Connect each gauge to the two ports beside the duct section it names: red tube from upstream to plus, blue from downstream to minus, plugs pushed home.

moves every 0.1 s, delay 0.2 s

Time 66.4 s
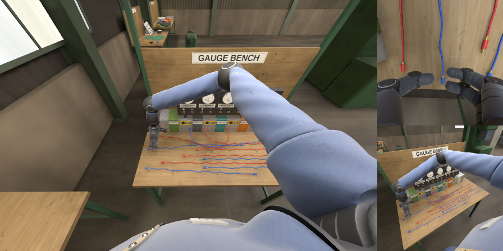C547 R438694386488599500499500400022t500477659i515522660m485522660e546561379

R480519496501497500500e475512494
R483514497
R490510497501499500500
R495505497
hold
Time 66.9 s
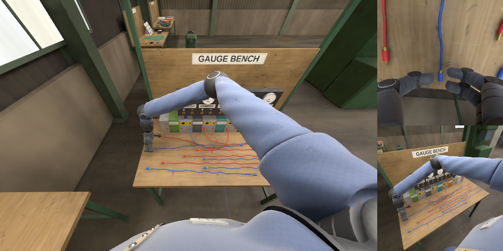C547 R427707384488599499504500400022t500477659i515522660m485522660e533569376

R499499499
hold
hold
R499502499
R499505499
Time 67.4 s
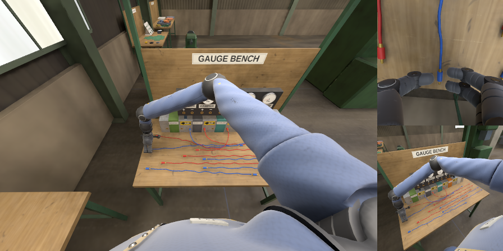C547 R426708384488599500504500400022t500477659i515522660m485522660e531570376

R499509499
R499512499
R499513498499500500500
R499511498t500504500i500496500m500496500
R499507499t500502499i500498499m500498499
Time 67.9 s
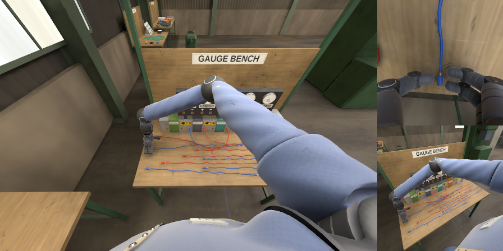C547 R426713384488599500505500400022t500477659i515522660m485522660e530573375

R499504499t500503500i500497500m500497500
Rt500502499i500498500m500498499
Rt500506497i500495499m500495498
R500501500t500506496i500495498m500494497
Rt500508496i500493498m500493497
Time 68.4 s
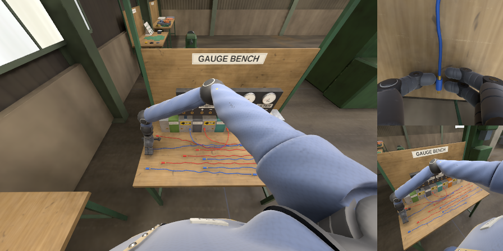C547 R425716384488599499504499400015t500480658i515518659m485518660e529576375

Rt500507497i500494498m500493497
Ri500495499m500494498
Rt500507497i500495499m500493498
R499496499i500495499
R499492499t500507497m500493498
